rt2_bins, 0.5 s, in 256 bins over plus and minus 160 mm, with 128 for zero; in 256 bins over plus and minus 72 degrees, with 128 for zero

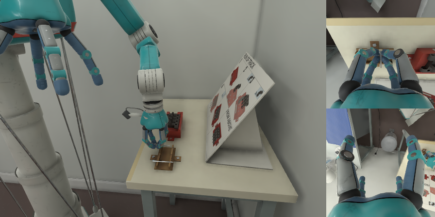R 399 44 340, 19 -12 -97, 2 99 -12, 126, tips 0 -73 123, 72 0 123, 0 72 123, -72 0 123. L 291 309 44, 1 0 -100, -100 8 -1, 8, tips 0 11 122, 11 0 122, 0 -10 122, -11 0 122. Base. Camera 724 -9 426, -70 57 -43, 65 76 -5

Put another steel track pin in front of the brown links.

0 128 128 128 128 128 128 0 128 128 128 128 128 128 128 128 128 128 128 128 48 159 128 128 129 128 243 128 128 128 128 128 128 128 128 128 128 128 128 128 128 128
